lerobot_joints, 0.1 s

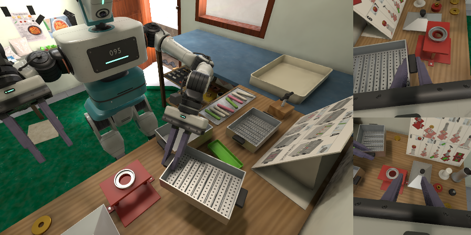R joints 62 72 -22 131 -100 97 42, 450 -315 271, 66 7 -74, 10 -99 0, 52. L joints 72 14 -60 76 -101 70 -18, 583 -82 130, 21 -63 -75, -95 -32 0, 23. Torso joints 268. Base. Camera 837 -248 600, -58 45 -68, 64 77 -3
{"right_j1.pos": 62.2, "right_j2.pos": 72.5, "right_j3.pos": -21.9, "right_j4.pos": 131.0, "right_j5.pos": -99.9, "right_j6.pos": 97.3, "right_j7.pos": 42.3, "right_grip.pos": 40, "left_j1.pos": 72.5, "left_j2.pos": 13.8, "left_j3.pos": -59.6, "left_j4.pos": 76.1, "left_j5.pos": -101.3, "left_j6.pos": 70.0, "left_j7.pos": -18.1, "left_grip.pos": 18, "t1.pos": 267.5, "forward.pos": 0.0, "left.pos": 0.0, "turn_left.pos": 0.0}

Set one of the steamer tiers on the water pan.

{"right_j1.pos": 62.1, "right_j2.pos": 72.6, "right_j3.pos": -21.9, "right_j4.pos": 131.2, "right_j5.pos": -100.0, "right_j6.pos": 97.1, "right_j7.pos": 42.5, "right_grip.pos": 40, "left_j1.pos": 71.6, "left_j2.pos": 17.6, "left_j3.pos": -61.1, "left_j4.pos": 87.7, "left_j5.pos": -109.0, "left_j6.pos": 69.1, "left_j7.pos": -1.2, "left_grip.pos": 0, "t1.pos": 268.4, "forward.pos": -0.1, "left.pos": 0.0, "turn_left.pos": 0.0}
